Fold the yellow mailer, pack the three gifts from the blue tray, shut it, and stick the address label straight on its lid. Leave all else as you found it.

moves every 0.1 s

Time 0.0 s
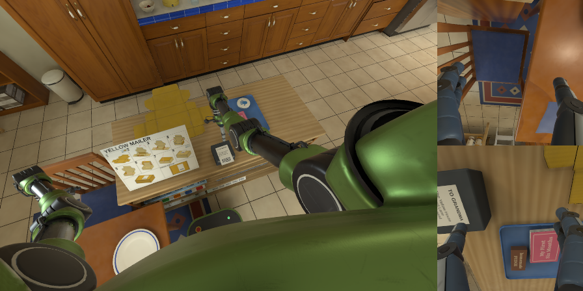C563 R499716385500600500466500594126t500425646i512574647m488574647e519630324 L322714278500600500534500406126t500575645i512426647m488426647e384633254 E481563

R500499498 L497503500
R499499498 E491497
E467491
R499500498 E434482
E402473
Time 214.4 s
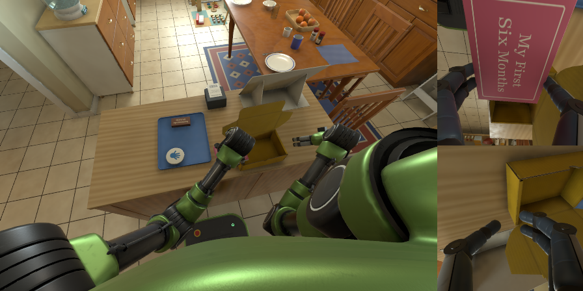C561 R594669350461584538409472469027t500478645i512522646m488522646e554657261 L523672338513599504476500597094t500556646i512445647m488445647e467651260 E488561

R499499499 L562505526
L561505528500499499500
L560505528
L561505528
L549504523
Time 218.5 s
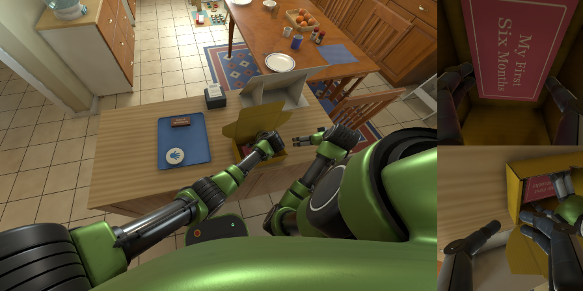C561 R593669350461584538409472469027t500477645i512522646m488522646e554657261 L557701354514599503475500597106t500562646i512438646m488439647e490633277 E488561

L499484499
L499470499
L499459499
L499456498
L499455498
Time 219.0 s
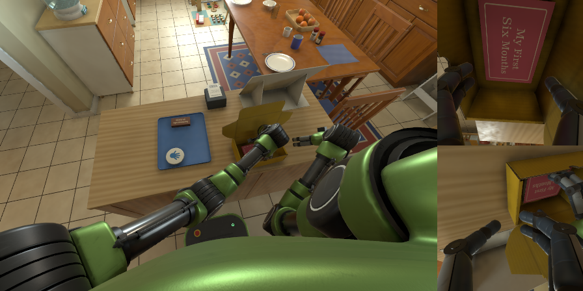C561 R594669350461584538409472468027t500478645i512522646m488522646e554657261 L557687354514599504475500597106t500562646i512438646m488439647e489634276 E488561

L496457497
L479467489499494501500
L459480480499488501500
L444490472498484502500
L439493471498483502500
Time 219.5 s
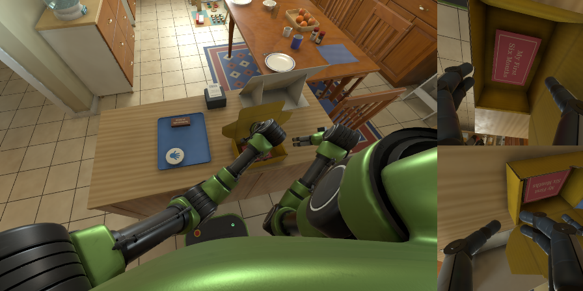C561 R593669349461584538409472468027t500477645i512522646m488522646e554657261 L543676347512599504462501593106t500562646i512438646m488439647e483640271 E488561

L437495474498482502500
L436497478498481502500
L434500486498481503500
L433503492497481503500
L432506499497481503500
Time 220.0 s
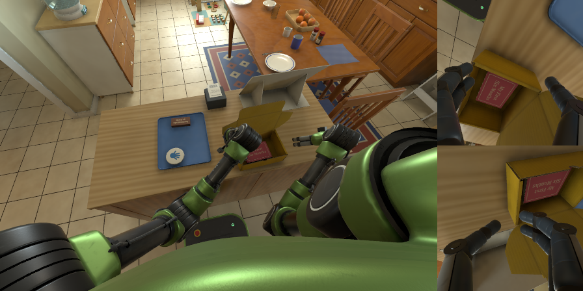C561 R594669350461584538409472468027t500478645i512522646m488522646e554657261 L515676340509600504438502578106t500562646i512438646m488439647e469649263 E488561

L432508503498482502500
L432509506498482502500
L433509507498482502500
L433509507498482503500
L433509506498482503500
